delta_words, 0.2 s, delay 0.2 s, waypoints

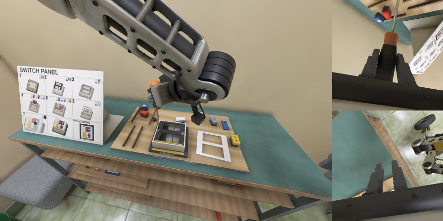R 382 265 118, 0 100 0, -50 0 -86, 18. L -30 184 313, -50 56 67, -81 -1 -59, 32. Base. Camera 1206, 0 61 79, 100 0 0

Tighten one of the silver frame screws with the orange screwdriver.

R left 1 up 1 away 1 L left 1 down 8 tipaway 0 close 10 B500500500
